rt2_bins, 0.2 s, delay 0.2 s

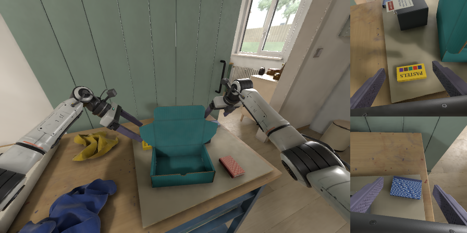R 770 -271 93, 58 7 -81, 12 -99 0, 113. L 637 133 95, 14 -67 -73, -98 -21 0, 107. Base. Camera 160 -5 450, 86 -5 -51, -6 -100 0

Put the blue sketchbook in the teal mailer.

0 130 129 121 128 128 128 30 128 128 128 128 128 128 42 128 128 128
